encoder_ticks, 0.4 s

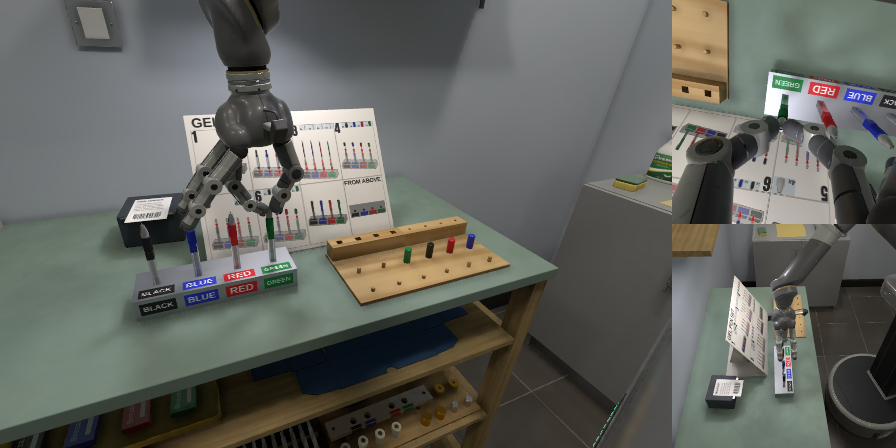R joints 16 44 20 94 -38 54 -80, 647 -38 157, -1 -6 -100, 16 99 -6, 2, tips 0 -17 177, 30 125 157, 0 8 176, -30 125 157. Torso joints 868. Camera 169 194 389, 69 -56 -46, -62 -79 3
2235,2553,2272,3118,1615,2661,1135,2,0,-17,177,30,125,157,0,8,176,-30,125,157,868

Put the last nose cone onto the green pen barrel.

2165,2560,2164,3077,1741,2694,1575,0,0,-7,173,30,125,157,0,-2,171,-30,125,157,868
